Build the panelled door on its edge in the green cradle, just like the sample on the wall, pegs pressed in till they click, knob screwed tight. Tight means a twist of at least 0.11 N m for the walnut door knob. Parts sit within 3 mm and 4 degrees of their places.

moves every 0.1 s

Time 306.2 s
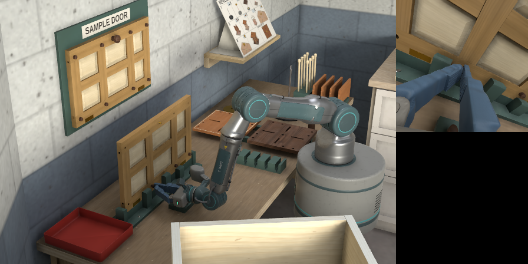C525 R457806775412509547545484588002e547713760

R492498505
R491498506
R492498506
R493498505
hold
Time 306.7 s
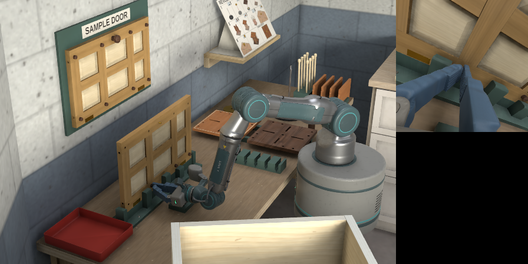C525 R456806776412509547545483588002e547714761

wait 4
R497498503
R503498500
R515498494500500499500
R528496490499501496519
R533489495494504486500
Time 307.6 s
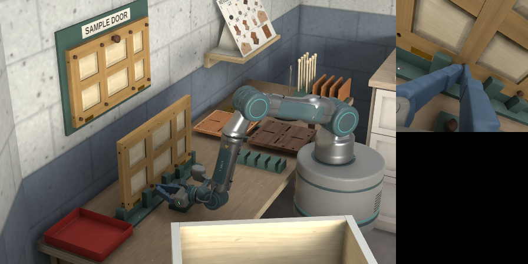C525 R459806774412510547545483588002e549710758

R531485507488507475500
R528485514485509470500
R528489515486509469500
R526492513487507471500
R525494512487507473500
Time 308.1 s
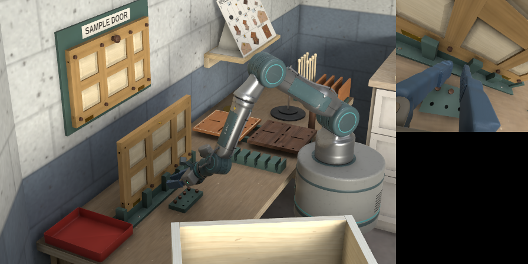C525 R476800779436559549547479586021e562681768

R525497512488507475500
R525498511488506476500
R525500511488506476500
R525502511488507476500
R526506511488507475500
